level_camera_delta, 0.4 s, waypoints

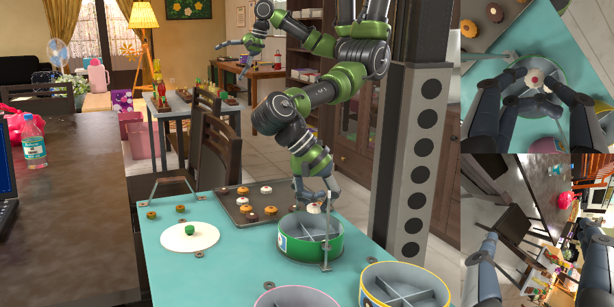R -5 142 1594, -79 59 15, -58 -80 11, 126, tips 0 -75 146, 12 74 147, -12 74 147. L 182 394 809, 16 97 17, 87 -6 -49, 3, tips 0 19 145, 12 -24 148, -12 22 98. Base. Camera 1288, -1 31 95, 100 3 0

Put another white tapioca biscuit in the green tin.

R500500500i500500500m500500500 L511511500500493499497t500495499i500507498m500500500 B500500500
